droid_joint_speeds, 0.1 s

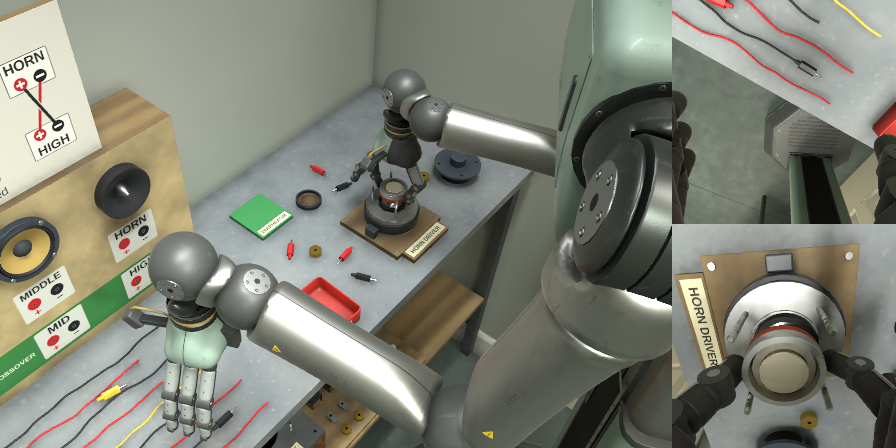R joints -16 3 10 112 34 -98 -16, 346 -352 97, 0 -1 -100, 90 -44 0, 51, tips 0 -36 145, 23 82 144, 0 33 147, -23 78 145. L joints 10 3 -10 104 11 -114 90, 502 194 201, 0 0 -100, 0 -100 0, 126, tips 0 76 145, 23 -74 147, 0 -74 147, -23 -74 147. Torso joints 923. Base. Camera 226 616 1001, 17 -67 -72, -97 -25 1

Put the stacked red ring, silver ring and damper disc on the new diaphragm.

[0.02, -0.01, 0.00, -0.04, 0.00, 0.02, 0.00, 0.71, 0.000, 0.000, 0.000, 0.000, 0.000, 0.000, 0.000, 0.000, 0.000, 0.000, 0.000, 0.000, 0.01, 0.00, 0.00, -0.01, 0.00, 0.00, 0.00, 0.00, 0.000, 0.000, 0.000, 0.000, 0.000, 0.000, 0.000, 0.000, 0.000, 0.000, 0.000, 0.000, 0.000, 0.000, 0.000, 0.00]
